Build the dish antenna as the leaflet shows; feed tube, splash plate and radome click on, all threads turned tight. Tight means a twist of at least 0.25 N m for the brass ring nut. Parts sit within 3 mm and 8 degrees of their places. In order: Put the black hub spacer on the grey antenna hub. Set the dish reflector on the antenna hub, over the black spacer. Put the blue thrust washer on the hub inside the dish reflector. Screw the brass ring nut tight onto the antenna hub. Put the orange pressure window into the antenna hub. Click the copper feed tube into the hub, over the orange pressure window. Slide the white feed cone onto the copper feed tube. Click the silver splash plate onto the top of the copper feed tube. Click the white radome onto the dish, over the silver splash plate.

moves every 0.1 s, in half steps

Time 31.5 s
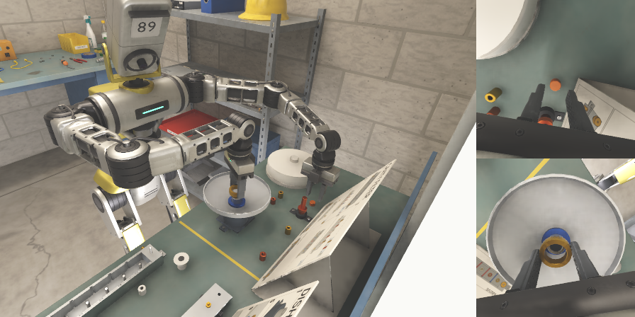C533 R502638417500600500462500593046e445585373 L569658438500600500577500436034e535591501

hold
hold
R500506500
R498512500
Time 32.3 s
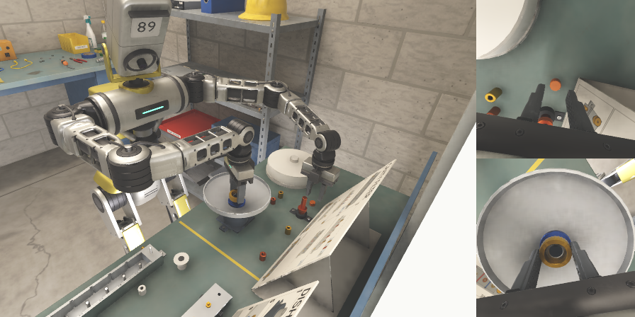C533 R502644418500600500462500593046e445588372 L569658438500600500577500436034e535591501

R500512500
R500504498
hold
hold
R500504498500546500500
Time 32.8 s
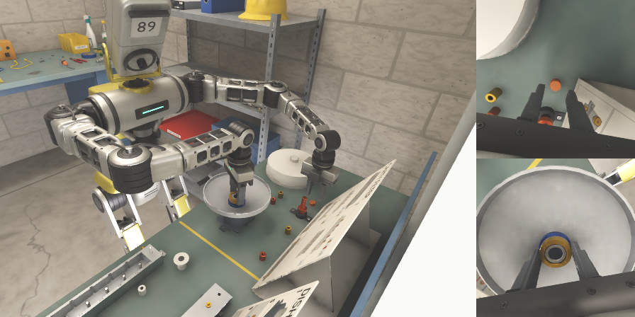C533 R502645418500600500465500594046e445589373 L569658438500600500577500436034e535591501

R500504498500592500500
R500504498500612500500
R500504498500614500500
R500504498500614500500
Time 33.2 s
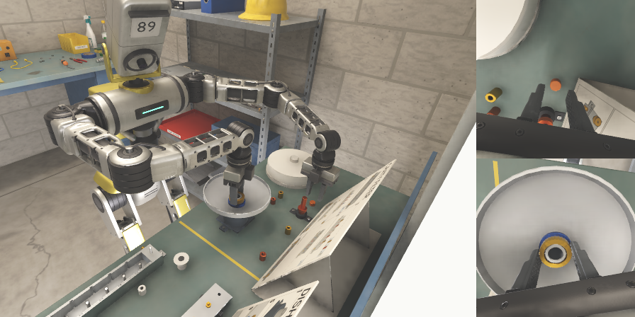C533 R502645418500600500534500594046e445589373 L568658438500600500577500436034e535591501

R500504498500614500500
R500504498502614500500e500492500
R500504498502614500500
R500502498502614500500
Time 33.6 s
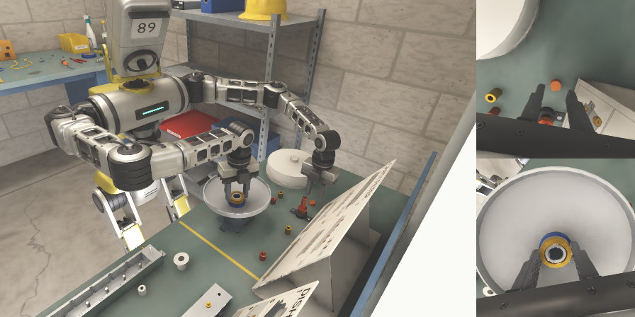C533 R502645418500600500596500529046e445587373 L569658438500600500577500436034e535592501

R500502498502614500500
R500502498500616500500
R500502498500614500500
R500502498500614500500
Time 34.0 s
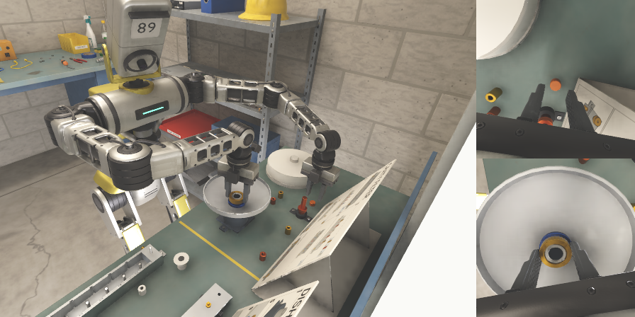C533 R502645418500600500586500449046e445587373 L569658438500600500577500436034e535592501

R500502498500614500500
R500502498500612500500
R500502498500612500500
R500502498500614500500
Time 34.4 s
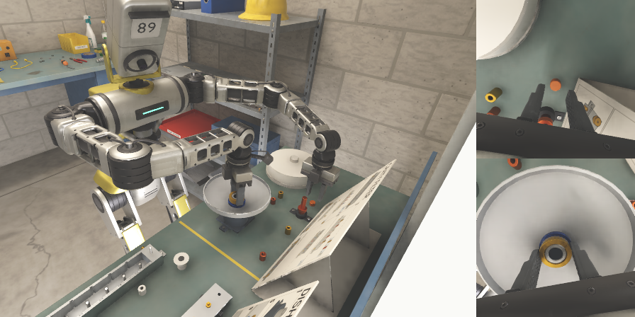C533 R502645418500600500520500402046e445586373 L569658438500600500577500436034e535592501

R500502498500614500500
R500502498500612500500
R500502498500612500500
R500502498500614500500
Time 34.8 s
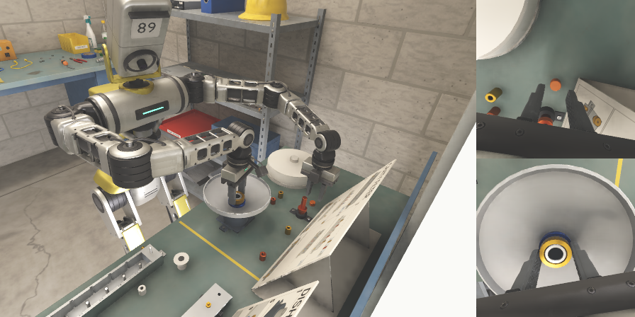C533 R502645418500600500441500419046e446586373 L569658438500600500577500436034e535592501

R500502498500614500500
R500502498500614500500
R500502498500612500500
R500502498500612500500
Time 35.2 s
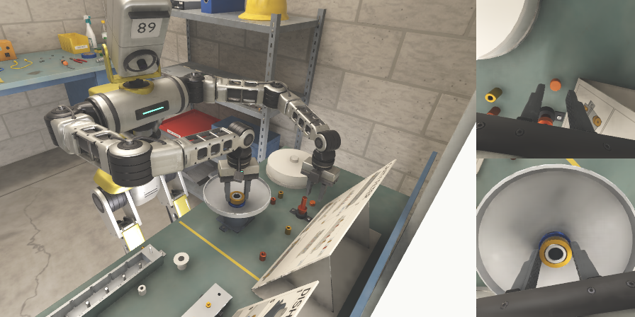C533 R502645418500600500401500489046e446585373 L569658438500600500577500436034e535592501

R500502498500606500500
R500502498500568500500
R500502498500526500500
hold
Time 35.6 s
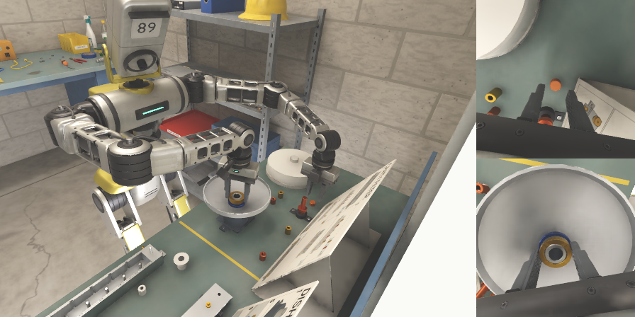C533 R502645418500600500404500529046e446584373 L569658438500600500577500436034e535592501

hold
R500502498500500500510
hold
hold
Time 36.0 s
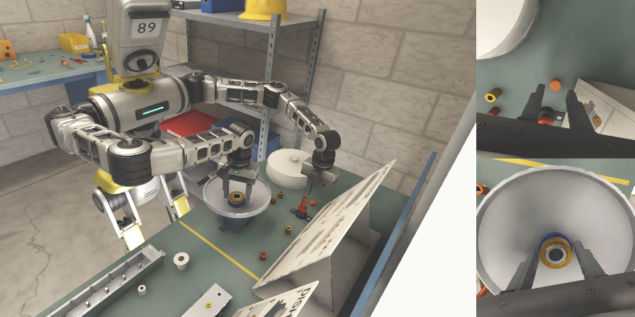C533 R502646417500600500405500530056e446585373 L569658438500600500577500436034e535592501

hold
R500500500500492498500
R500500500500456498500
R500500500500418500500
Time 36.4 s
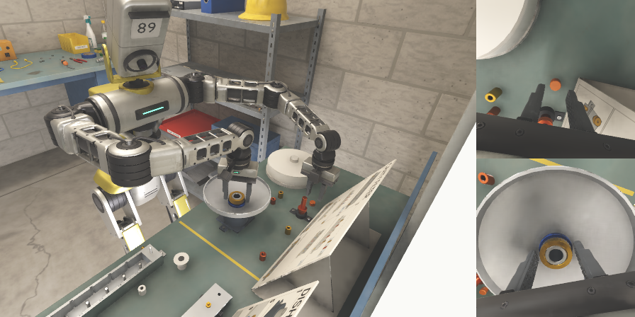C533 R502646417501600500400501508056e445585373 L569658438500600500577500436034e535592501

R500498502500398500500
R500500502500394500500
R500500500500394500500
R500500500500394500500
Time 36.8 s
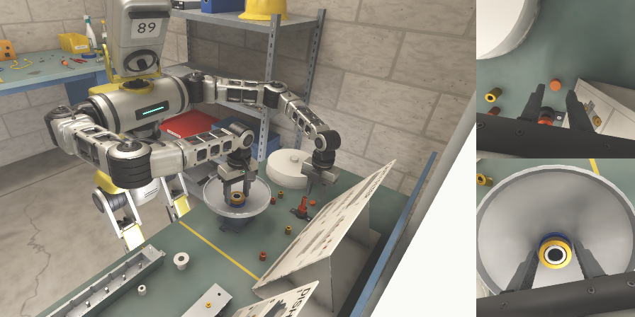C533 R502645418500600500423500436056e445586373 L569658438500600500577500436034e535592501

R500500500500394500500
R500500500500396500500
R500500500500396500500
R500500500500394500500
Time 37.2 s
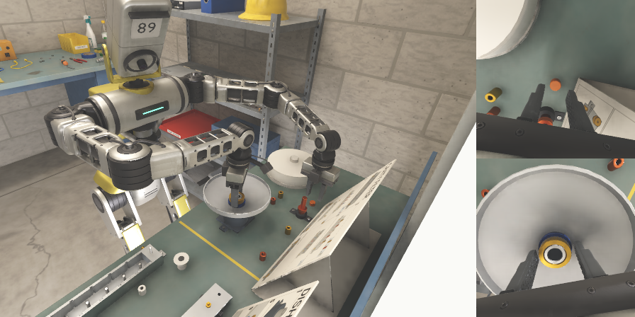C533 R502645418500600500489500401056e445587373 L569658438500600500577500436034e535592501

R500500500500394500500
R500500500500394498500
R500500500500396498500
R500500500500396500500
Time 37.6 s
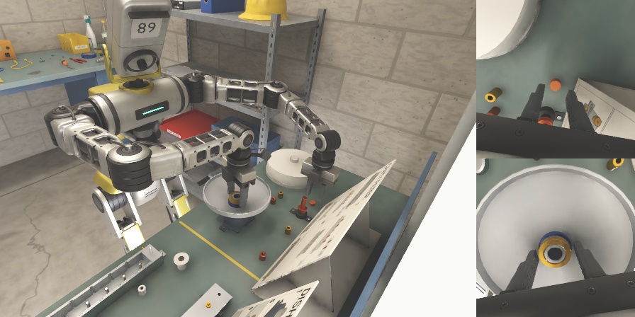C533 R502645417500600500562500421056e445587372 L569658438500600500577500436034e535592501

R500500500500394500500
R500500500500394500500
R500500500500394500500
R500500500500394500500
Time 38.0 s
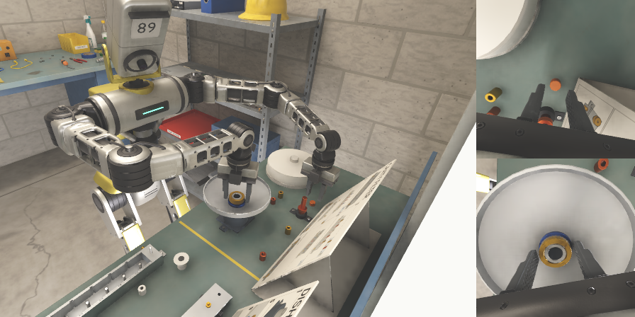C533 R502645418500600501599500488056e445588372 L569658438500600500577500436034e535592501

R500500500500396500500
R500500500500396500500
R500500500500394500500
R500500500500394498500
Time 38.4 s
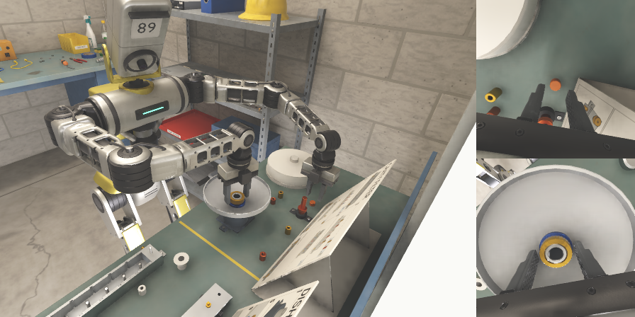C533 R502645418500600500579500561056e445588373 L569658438500600500577500436034e535592501

R500500500500396498500
R500500500500396500500
R500500500498394500500
R500500500500394500500
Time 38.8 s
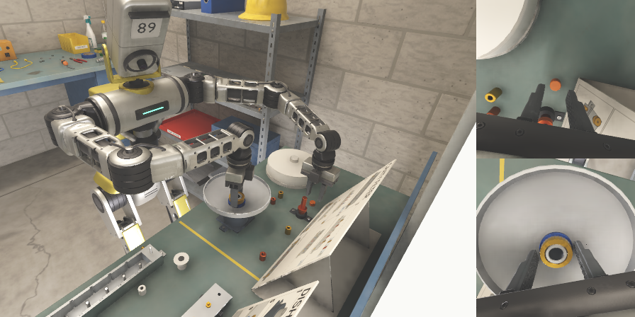C533 R502645417500600500524500597056e445589372 L569658438500600500577500436034e535592501

R500500500500394500500
R500500500500402500500
R500500500500438500500
hold
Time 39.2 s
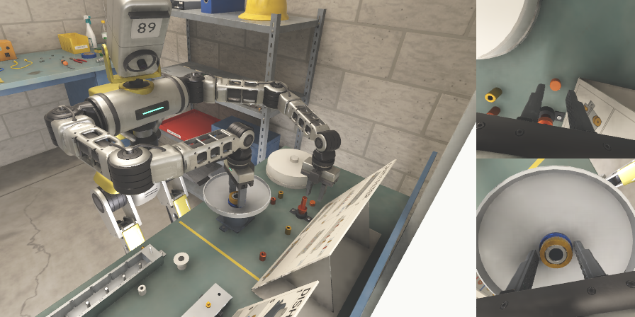C533 R502645418500600501459499591056e445589372 L569658438500600500577500436034e535592501

R500500500500496500500
hold
hold
R500500500500502500460
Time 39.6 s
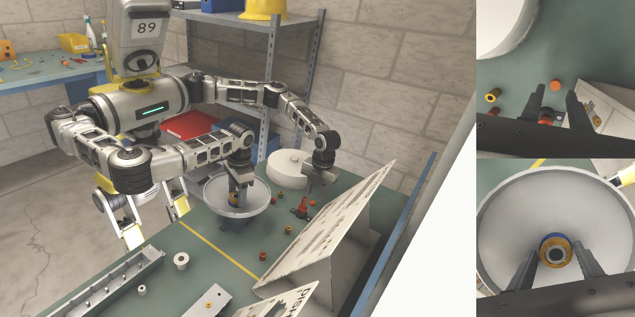C533 R502645418500600501458499591056e445589372 L569658438500600500577500436034e535592501

R500500500500502500460
R500500500500500500460
R502500498500500498490
R502500498500508498490
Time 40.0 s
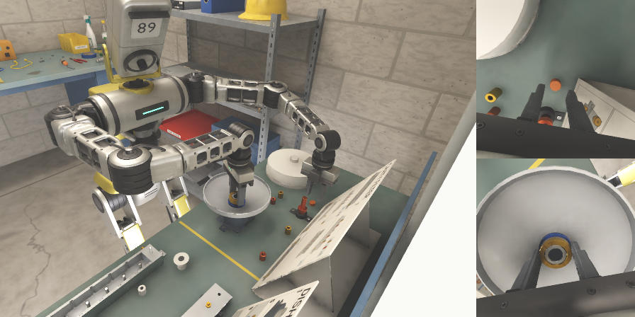C533 R502645418500600501459499591046e445589372 L569658438500600500577500436034e535592501

R502500498498546500490
R502500498498588500500
R502500498500610500500
R502500498500614500500
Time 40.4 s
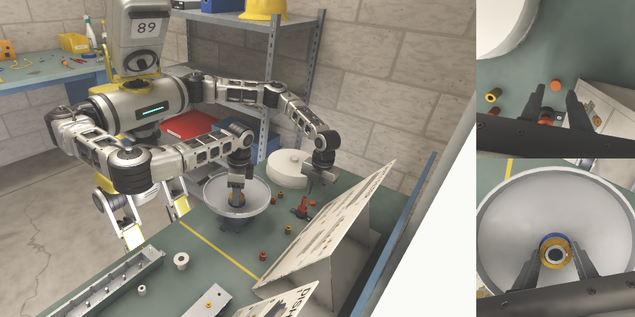C533 R502645418500600501510499599046e445589372 L568658438500600500577500436034e535592501

R502500498500614500500
R502500498500614500500
R502500498500614500500
R502500498500614500500e500492500
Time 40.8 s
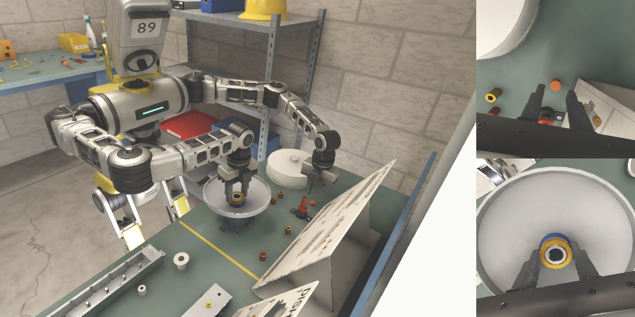C533 R502646418500600500580499560046e445589372 L569658438500600500577500436034e535592501

R500500496500614502500
R500500496500616502500
R500500496500616500500
R500500496500614500500
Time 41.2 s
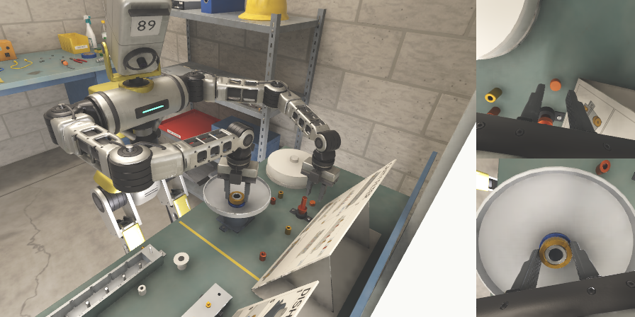C533 R502646418501600500596499471046e445588373 L569659438500600500577500436034e535591501

R500500496500614502500
R500498496500614502500
R500498496502614500500
R498498498502616500500
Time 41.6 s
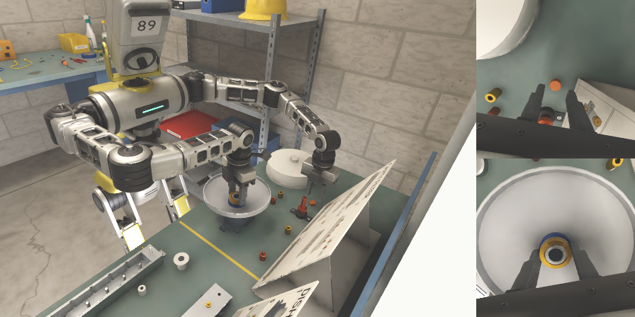C533 R502646418501600500544500410046e445588373 L569658438500600500577500436034e535591500

R498498498502616502500
R498498498502614502500
R498498498502614502500e500492500
R498498498502614502500
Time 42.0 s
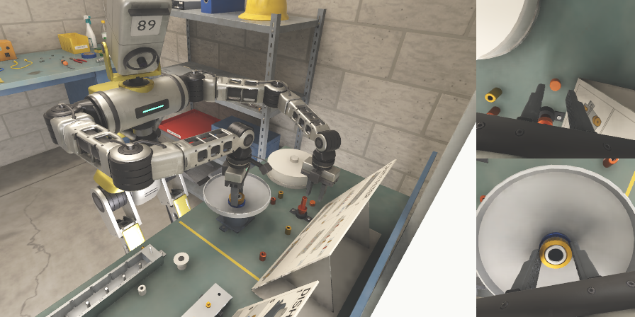C533 R502646418500600500473500404046e446587373 L569658438500600500577500436034e535591501

R498498498502614500500
R498498498502614500500
R498498498502616500500
R498498500502616500500
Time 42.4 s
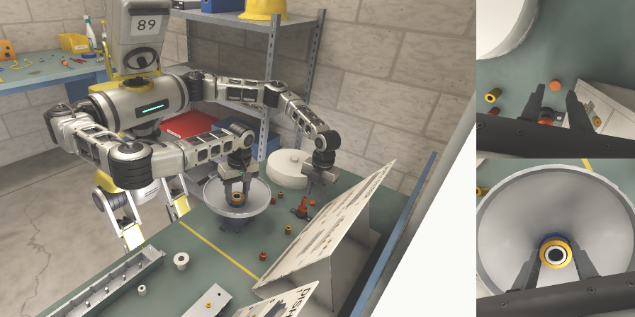C533 R502646418500600500406500465046e446586373 L569658438500600500577500436034e535591500

R500498500502614500500
R500498500502606500500
R500498500500568500500
hold
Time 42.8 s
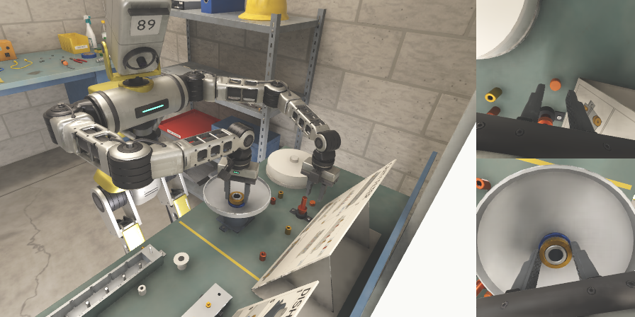C533 R502646418500600500403500525046e446586373 L569658438500600500577500436034e535591500

R500498500500504500500
hold
R500498500500500500510
hold
hold
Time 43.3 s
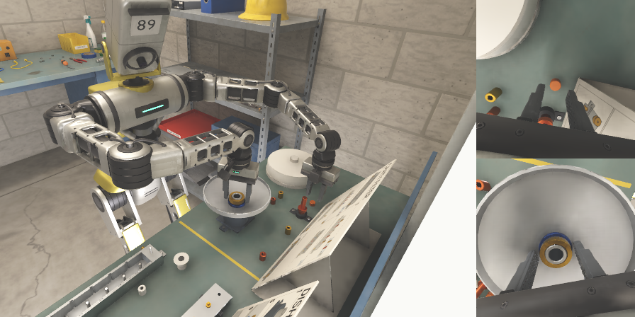C533 R502645418500600500403500526056e445586373 L569658438500600500577500436034e535591500

hold
R500500500500492500500
R500500500500454500500
R500500500500412500500
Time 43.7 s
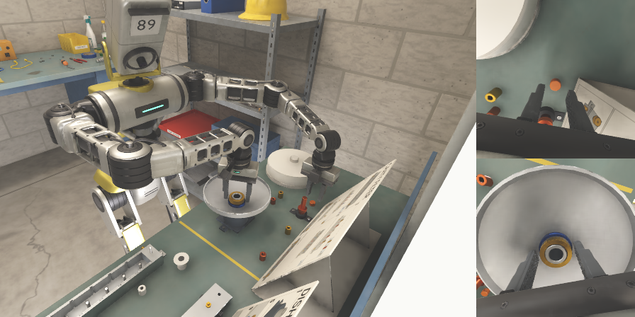C533 R502645418500600500401500512056e445586373 L569658438500600500577500436034e535591500

R500500500500392500500
R500500500500388500500
R500500500500388498500
R500500500500388498500
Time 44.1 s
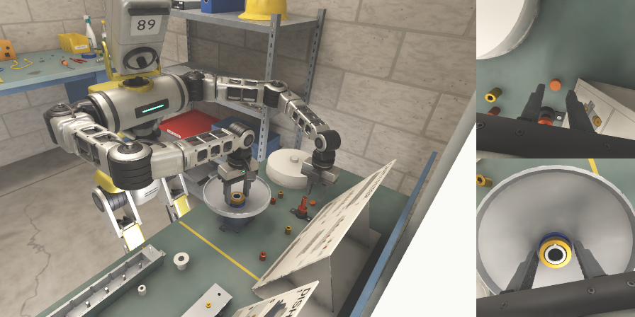C533 R502645417500600500417500445056e445587373 L569658438500600500577500436034e535591500

R500500500500388500500
R500500500500388500500
R500500500500388500500
R500500500500388500500
